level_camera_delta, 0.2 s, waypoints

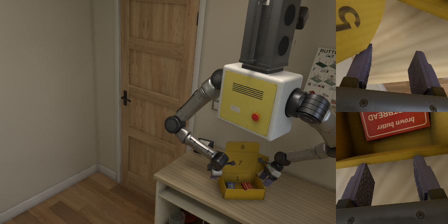R 636 995 1435, -47 88 -2, -6 0 100, 56. L 321 951 1432, -4 82 58, 6 58 -81, 52. Base. Camera 1076, 2 38 93, 100 -6 0

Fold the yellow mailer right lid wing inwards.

R500507499500500498501 L529500481500501500500 B500500500
